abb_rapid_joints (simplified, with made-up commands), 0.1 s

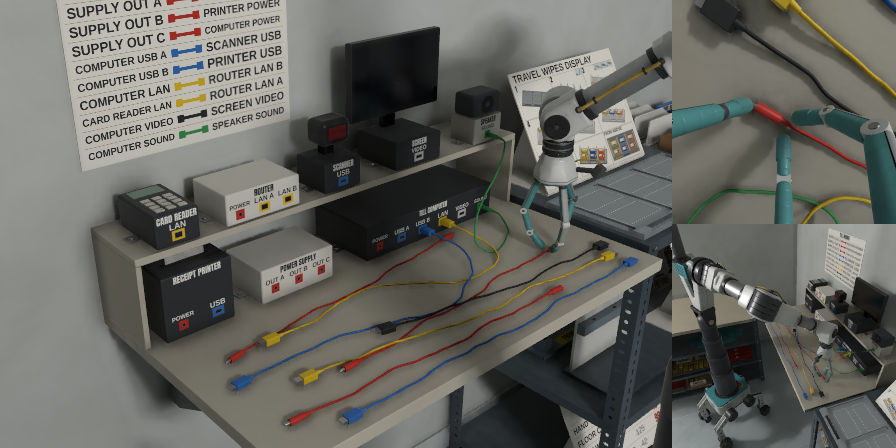R joints 62 99 -100 101 84 -54 -60, 271 -694 871, -2 -4 -100, 44 90 -5, 34, tips 0 -41 200, 13 7 200, -13 7 200. Torso joints 482. Base. Camera 107 860 1621, 35 -84 -42, -93 -38 -1
MoveAbsJ [61.7,99.3,-99.6,100.8,83.9,-53.5,-60.1], v10, fine, tool0;
g_MoveTo 34.4;
Set_thumb [0.0,-40.6,199.7];
Set_index [13.1,7.4,199.7];
Set_middle [-13.4,7.4,199.6];
Set_torso [482.4];
Set_base [0.0,0.0,0.0];

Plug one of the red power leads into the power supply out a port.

MoveAbsJ [61.3,98.7,-100.2,100.2,83.7,-52.5,-59.7], v40, fine, tool0;
g_MoveTo 34.1;
Set_index [13.2,7.4,199.7];
Set_middle [-12.9,7.3,199.6];
